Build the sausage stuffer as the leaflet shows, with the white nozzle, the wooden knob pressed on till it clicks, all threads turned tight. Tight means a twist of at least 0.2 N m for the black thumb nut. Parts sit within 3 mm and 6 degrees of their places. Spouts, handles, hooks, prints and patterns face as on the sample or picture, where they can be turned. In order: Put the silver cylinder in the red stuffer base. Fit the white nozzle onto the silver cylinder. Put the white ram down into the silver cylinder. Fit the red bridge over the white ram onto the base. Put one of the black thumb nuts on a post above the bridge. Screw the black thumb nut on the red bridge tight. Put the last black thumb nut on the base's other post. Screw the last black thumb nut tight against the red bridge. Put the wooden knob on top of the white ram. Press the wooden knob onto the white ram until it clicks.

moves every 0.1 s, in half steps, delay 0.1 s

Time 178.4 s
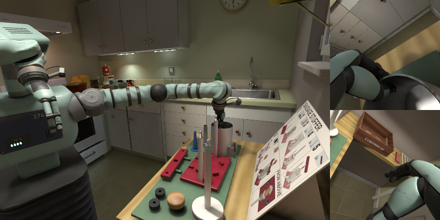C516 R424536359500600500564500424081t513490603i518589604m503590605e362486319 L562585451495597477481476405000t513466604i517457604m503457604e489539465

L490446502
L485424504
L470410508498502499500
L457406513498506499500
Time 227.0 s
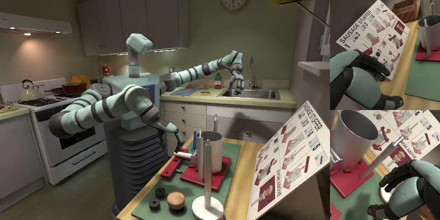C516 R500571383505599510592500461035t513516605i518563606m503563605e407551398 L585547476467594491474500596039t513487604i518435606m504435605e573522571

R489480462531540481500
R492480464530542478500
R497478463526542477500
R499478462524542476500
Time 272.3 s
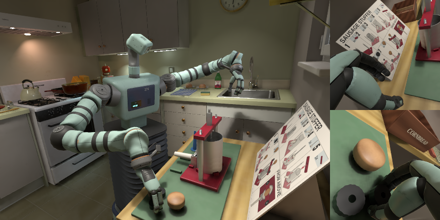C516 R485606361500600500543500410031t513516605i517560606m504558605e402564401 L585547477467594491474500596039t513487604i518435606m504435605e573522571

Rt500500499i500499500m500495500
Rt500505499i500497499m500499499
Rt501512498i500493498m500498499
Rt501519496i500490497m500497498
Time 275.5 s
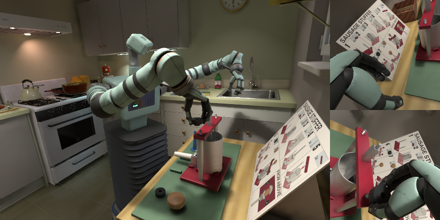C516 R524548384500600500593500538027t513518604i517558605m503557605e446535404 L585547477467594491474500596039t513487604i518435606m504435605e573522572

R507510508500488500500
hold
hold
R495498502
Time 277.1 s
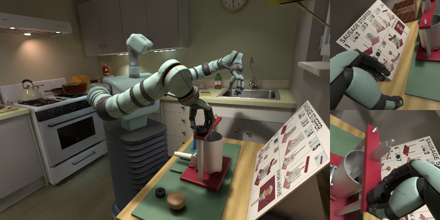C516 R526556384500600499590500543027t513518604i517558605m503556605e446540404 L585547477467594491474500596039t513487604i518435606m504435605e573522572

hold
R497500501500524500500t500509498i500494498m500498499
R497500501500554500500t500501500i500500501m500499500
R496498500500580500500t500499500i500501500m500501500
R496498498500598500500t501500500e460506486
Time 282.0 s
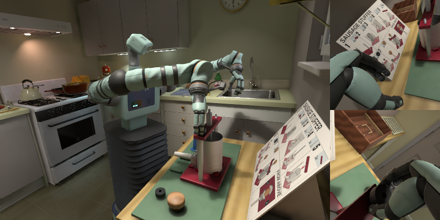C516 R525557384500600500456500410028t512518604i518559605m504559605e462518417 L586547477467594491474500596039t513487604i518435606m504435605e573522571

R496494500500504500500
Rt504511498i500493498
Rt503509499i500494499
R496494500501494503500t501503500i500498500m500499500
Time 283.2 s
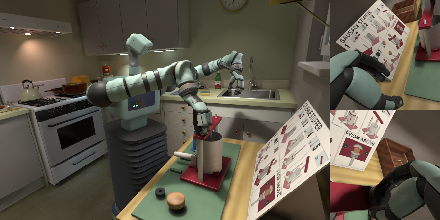C516 R525556384500600500553500415037t511514605i518564605m504563605e438530401 L585547477467594491474500596039t513487604i518435606m504435605e573522571

R498498499501396498500i500501500
R497498501503398499500
R497498501502396501500t501500500m500501500
R497498501500396500500
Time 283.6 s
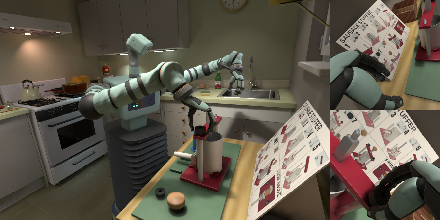C516 R525556384500600500595500469039t512513605i518564605m504564605e434537400 L585547477467594491474500596039t513487604i518435606m504435605e573522571

R497498503501398498500t501503500i500497500m500497500
R497498503500402500500t500506500i500495500m500495500
R499498502500410500500m500495500
R498498504500446500500t500504499m500499499
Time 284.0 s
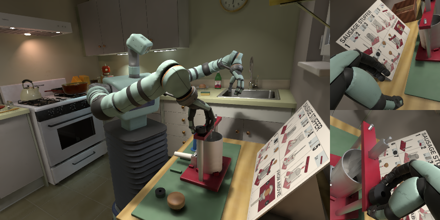C516 R525556384500600500586500552033t513516605i518562605m504562605e451535407 L585547476467594491474500596039t513487604i518435606m504435605e573522572

R496498505497492501500t501510498i499494499m500498499
R495496502497542501500t501517496i499490498m500496499
R493496501500582500500t502520495i499489497m500495499
R495496502500600500500i500489497m500495499
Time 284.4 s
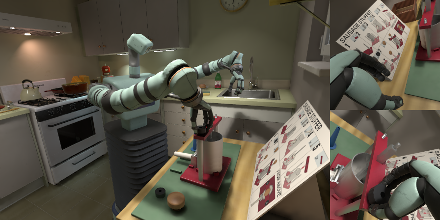C516 R526556384499600500585501553029t512518604i518559605m504559605e448536405 L586547477467594491474500596039t513487604i518435606m504435605e573522572

R497496501498602499500t502515496i500490497
R499496502498602499500t502512497i500491498m500497499
R498496504500602500500t502509499i499493499m500498500
R497496501501604498500t502508499i499495499
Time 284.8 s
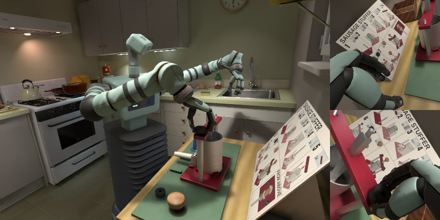C516 R525557384499600499598501479027t512519604i518559605m504558605e434536400 L585547477467594491474500596039t513487604i518435606m504435605e573522572

R497496501501604498500t502507499m500498500
R497498501500604500500t502506499i500496499m500499500
R497498501499604502500t501504499i500497499
R497496501499604502500t501503500m500500499
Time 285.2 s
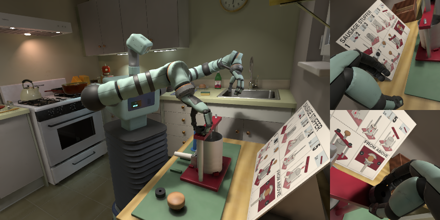C516 R525557384500600501545501411028t512518605i517560605m503559605e442525403 L585547477467594491474500596039t513487604i518435606m504435605e573522571

R498496499499604502500
R497496501499602502500t501506499i500495499
R496496500497594501500t502511498i500494499m500498500
R496494500497562501500t502512497i500493499m500497500
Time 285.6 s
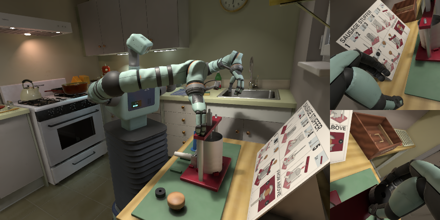C516 R525557384500600501470501405029t512518605i518559605m503559604e459517415 L585547477467594491474500596039t513487604i518435606m504435605e573522571

Rt502513497
R496496500500504500500t503511498
Rt503509498i500495499
Rt502507499i500496500m500499500
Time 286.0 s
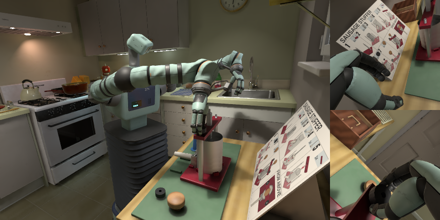C516 R525557384501600499452500412028t511518604i518559605m503558605e462517418 L585547477467594491474500596039t513487604i518435606m504435605e573522571

R496496500501494503500t501503500i500499500
R496496500501486503500t499500500i500501500m500501500
R496498500502456501500t499499500m500501500
R496498500503418499500t499499500i500502500m500502500
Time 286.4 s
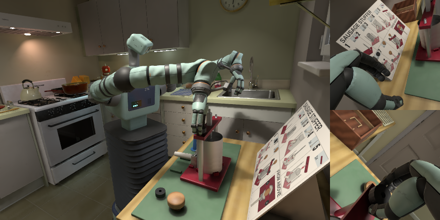C516 R525557384499600500461499408030t512517605i518560605m503559605e458517414 L586547477467594491474500596039t513487604i518435606m504435605e573522571

R496496500503400499500t500498500i500502500m500503500
R496496500501398498500t500496500i500504500m500504500
R497496501500396500500i500503500
R499496502500396500500t500498500m500503500
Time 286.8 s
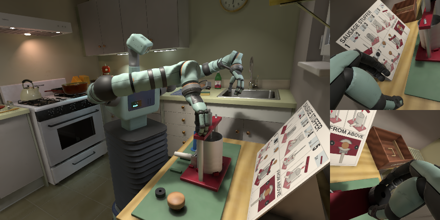C516 R525557384500600500534500406036t511514605i518563605m503562605e441526403 L585547477467594491474500596039t513487604i518435606m504435605e573522571

R499498502503396499500t501500500i500501500
R497498501503396499500
R496498498503396499500
R497498501501396498500
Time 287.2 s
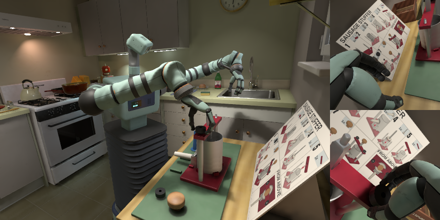C516 R525556384499600500591501458039t512513605i518565605m503565605e434535400 L585547477467594491474500596039t513487604i518435606m504435605e573522571

R499500502501396498500
R497498501500398500500t501502500i500498500m500499500
R497498503500402500500t501506500i500495500m500495500
R498496504500408500500
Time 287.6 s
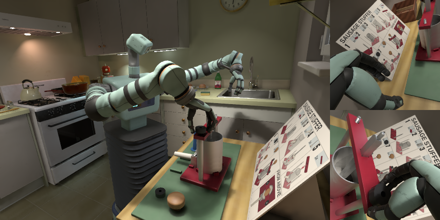C516 R525556384500600500594500534037t512514605i518564605m503564605e445537403 L585547476467594491474500596039t513487604i518435606m504435605e573522571

R498496504500442500500t500503500i500498500m500499500
R496498505498486499500t500509498i500494498m500498499
R495498502497536501500t501517496i499490498m500497499
R494498499499580502500t501520494i499489497m500495498
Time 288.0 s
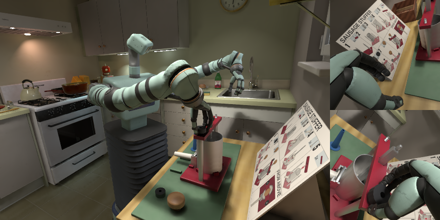C516 R526557384500600501577499563031t513516605i518560605m503561605e452533408 L586547477467594491474500596039t513487604i518435606m504435605e573522571

R496496500500600500500t502519495
R497496501498602499500t502517496i500488497m500496499
R499498502498604499500t502515497
R499498502501604498500t502513497i500490498m501497500
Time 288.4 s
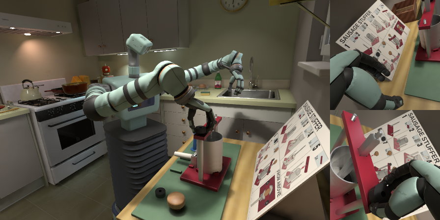C516 R525557384499600500600501500027t512519604i518560605m503559604e436537400 L585547477467594491474500596039t513487604i518435606m504435605e573522572

R497498501501602498500t502512497i499492498m501498500
R497498501500602500500t502510498i499494499m500499500
R497498501500604500500t502507499i499496499
R497498501500604500500m500499500
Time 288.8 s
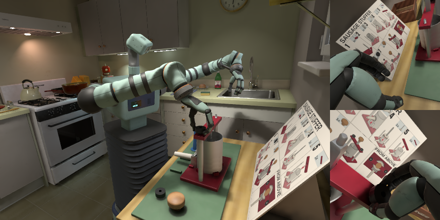C516 R525557384500600500571500429028t512519604i518559605m504559605e435529400 L585547477467594491474500596039t513487604i518435606m504435605e573522571

R498496499499604502500t501506499
R498496499499604502500t501507499i500494499
R496498500499602502500t501508499
R496496500499596502500t502509498
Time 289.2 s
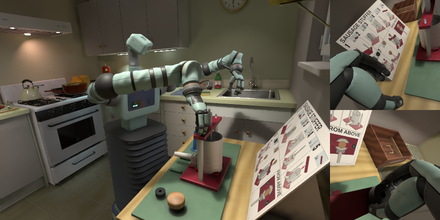C516 R525557384500600500490500401029t512518605i517559605m503559605e454518412 L585547477467594491474500596039t513487604i518435606m504435605e573522571

R496496500499566502500
R497496501498528499500
R496496500500506500500t502508499
Rt503509498
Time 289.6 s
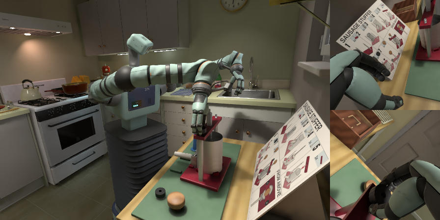C516 R525557384500600499452500412028t512518604i518559605m504559605e462516418 L585547477467594491474500596039t513487604i518435606m504435605e573522571

Rt503509498
R496496500500494500500t501504500i500498500
R496496500500486500500t499500500i500501500m500501500
R496498500502458501500t499499500i500501500
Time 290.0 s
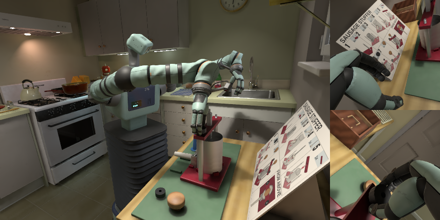C516 R525557384500600499455499411029t512517604i518559605m504559605e461516417 L585547477467594491474500596039t513487604i518435606m504435605e573522571

R496498500502422501500t499499500i500502500m500503500
R496498500503402499500t500498500i500502500m500503500
R496496500503396499500t500497500i500503500m500504500
R497496501501396498500t500497500
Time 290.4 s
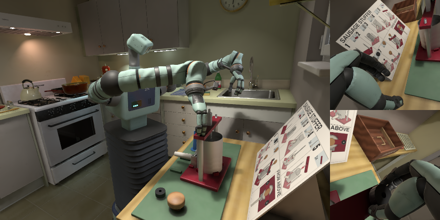C516 R525557384499600500512501401034t512515605i518562605m504562605e445522405 L585547477467594491474500596039t513487604i518435606m504435605e573522571

R499496502501396498500t500498500i500502500m500503500
R499498502500396500500i500502500
R497498501501396498500t501500500
R496496500503396499500
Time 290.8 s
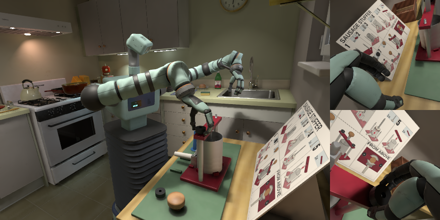C516 R525557384499600499579500439039t512513605i518564605m503565605e434532400 L585547477467594491474500596039t513487604i518435606m504435605e573522571

R496498500503394499500
R497498501503396499500
R497498501501396498500t500502500i500499500m500499500
R499498502501400498500t500506500i500495500m500495500
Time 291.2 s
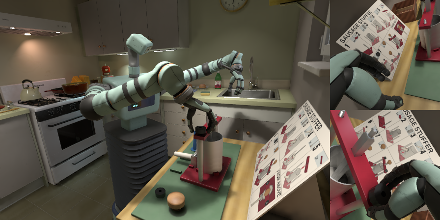C516 R525557384499600500600501504039t512513605i518565605m503565605e436537400 L585547477467594491474500596039t513487604i518435606m504435605e573522571

R499498502500408500500
R498496505498438499500i500496500m500496500
R495496506498482499500t500505499i500497500m500499500
R495496502497532501500t501512497i500494498m500498499
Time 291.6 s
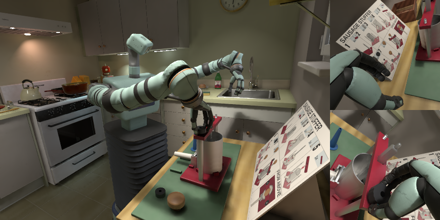C516 R526557384500600501577499563031t513517605i518560605m504560605e452533408 L586547477467594491474500596039t513487604i518435606m504435605e573522571

R494496499499576502500t502520495i500490497m500496498
R496496500500598500500
R497496501498602499500t502518495i499488497m500495499
R498496504498602499500
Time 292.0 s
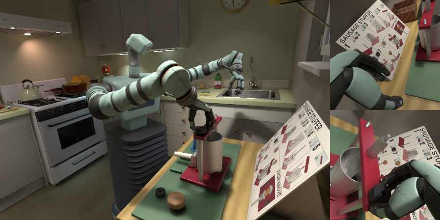C516 R525557384499600500599501512027t512520604i518560605m503559604e436537400 L585547476467594491474500596039t513487604i518435606m504435605e573522572

R499496502500602500500t502516496
R499496502501604498500t502515496m500497499
R497496501501604498500t502514497i500491499
R498498499500604500500t502512498i500493499m500498500
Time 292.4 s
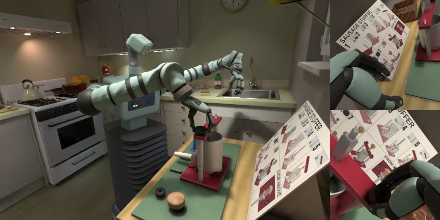C516 R525557384500600500579500438027t512519604i517559605m503558604e435528400 L585547477467594491474500596039t513487604i518435606m504435605e573522571

R498496499499606502500t502510498m500499500
R498496499499606502500t502509498i500495499
R498498499499604502500t502507499i500496499m501500500
R496498500499602502500t502505499i500498499
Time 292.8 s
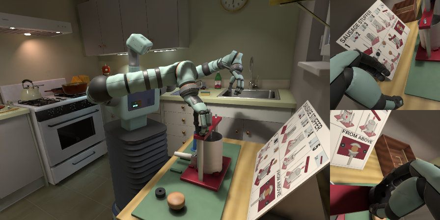C516 R525557384500600501511501401028t512518604i518559605m503559605e449519408 L585547477467594491474500596039t513487604i518435606m504435605e573522571

R496496500499596502500m500501500
R496494500497570501500i499497500
R496494500497532501500t502510499i499495500m500499500
R496496500t503515497i500492498m500497499
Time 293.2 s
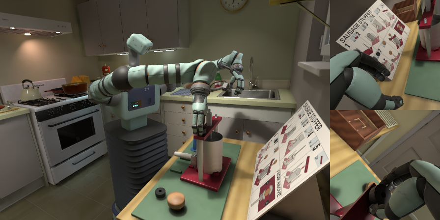C516 R525557384500600500453500412029t512518604i517560605m503560605e462516418 L586547477467594491474500596039t513487604i518435606m504435605e573522571

Rt503516496i500490497m500496499
Rt503513497i500493498m500498499
R496496500502494501500t501506499i500497500m500499500
R496496500502488501500t500499500i500501500m500501500
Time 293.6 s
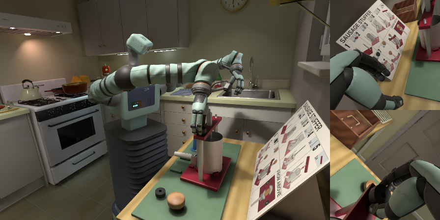C516 R525557384500600499453500412028t512518604i518559605m503558604e461516418 L585547477467594491474500596039t513487604i518435606m504435605e573522571

R496498500502462501500i500501500m500502500
R496498500502424501500t500498500i500502500m500503500
R496498500502402501500t500498500i500502500m500503500
R496496500503398499500t500497500i500503500m500504500
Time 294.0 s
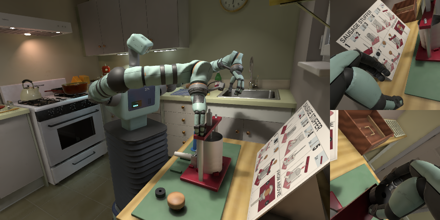C516 R525557384500600500491500400032t512516605i518561605m503561605e449519408 L585547477467594491474500596039t513487604i518435606m504435605e573522571

R497496501503396499500t500496500i500503500
R497496501500396500500t500498500i500503500
R497498501500396500500
R497498501503396499500t501500500m500501501
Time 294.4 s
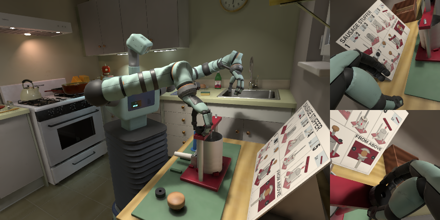C516 R525557384499600500564500423039t512513605i518564605m503564605e435529401 L585547477467594491474500596039t513487604i518435606m504435605e573522571

R497498501503394499500
R498498499501396498500
R497498501501396498500
R497498501503396499500t500501500m500499500
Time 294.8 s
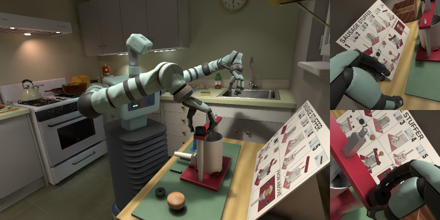C516 R525557384499600500600501492039t512513604i518565605m503565605e436537400 L585547477467594491474500596039t513487604i518435606m504435605e573522571

R497498501500400500500t500506500i500495500m500495500
R498498504500406500500
R498496505500434500500m500496500
R496496505498478499500t500504499m500498499
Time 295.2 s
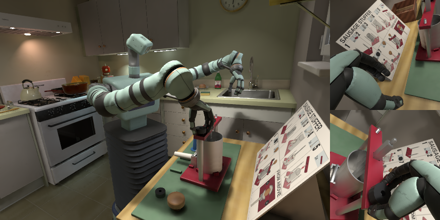C516 R526557384500600501580500560032t513517605i518561605m503561605e452533408 L585547476467594491474500596039t513487604i518435606m504435605e573522571

R495496502497526501500t501511498i500494499m500497499
R494498499497572501500t502519495i500490497m500495498
R496498500500596500500t502519495i500490497
R497496503500602500500t502518495i499489497m500494498
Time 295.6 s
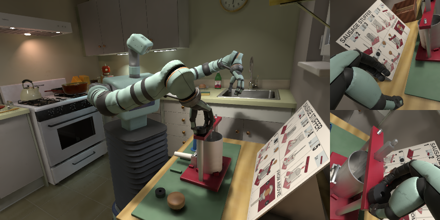C516 R525557384499600500591501542028t512519604i518559605m503559605e444536403 L585547477467594491474500596039t513487604i518435606m504435605e573522572

R498496504500604500500t502516496m500495499
R499496502498604499500t502515497i499489498
R499496502498602499500t502514497i500491498m501496499
R497498501500602500500t502512497i500493498m501497499
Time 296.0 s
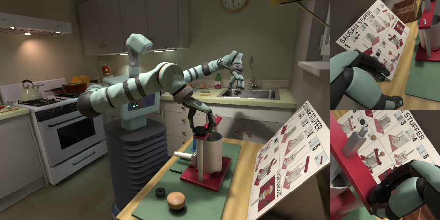C516 R525557384499600500594501465027t512519604i517559605m503558605e433533399 L585547477467594491474500596039t513487604i518435606m504435605e573522572

R497498501500604500500t502510498i500495499m500498499
R497496501497606501500t502507499i500496500m500498500
R498496499497604501500t502508499i499495500
R498498499499604502500i499494499
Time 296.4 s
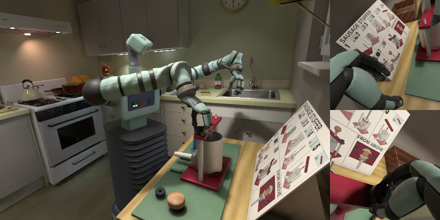C516 R525557384500600501532501405028t512519604i518560605m503559605e444521405 L585547477467594491474500596039t513487604i518435606m504435605e573522571

R498498499499602502500t502508499i500496499
R498496499499598502500t502506499i500497499m500499500
R496496500497574501500t502505499i500499500
R496496500497534501500t502504499m500501500
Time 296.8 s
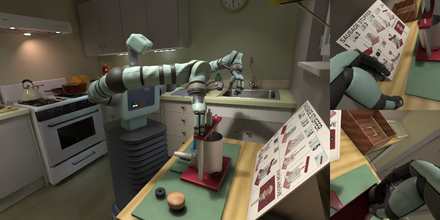C516 R525557384501600501460501408029t512518605i518559605m503558605e461516417 L585547477467594491474500596039t513487604i518435606m504435605e573522571

R496496500499508502500
R496496500t502505499i500497499m500499499
Rt502509499i500496499m500498499
Rt502512498i500494499m500497499
